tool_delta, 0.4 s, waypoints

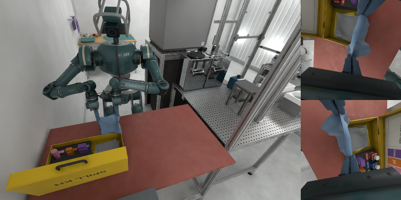R -308 636 638, 16 94 -31, 30 -35 -89, 3. L -194 633 677, 4 94 -35, -30 34 89, 2. Base. Camera 843, 2 60 80, 100 -4 0

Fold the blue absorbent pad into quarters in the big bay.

R500500500500500500503 L500500500500500500503 B500475485
